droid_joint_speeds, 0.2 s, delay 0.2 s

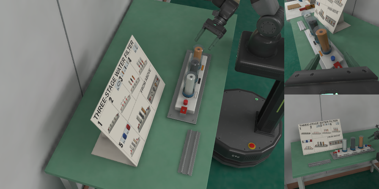R joints 16 38 125 90 52 21, 358 98 129, 39 70 -59, 87 -49 0, 80. Torso joints 509. Base. Camera 304 1333 1248, 19 -58 -79, -96 -29 -1

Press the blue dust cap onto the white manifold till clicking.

[0.61, -0.41, 0.09, -0.68, 0.38, 0.27, 0.27, 0.000, 0.000, 0.000, 0.00]
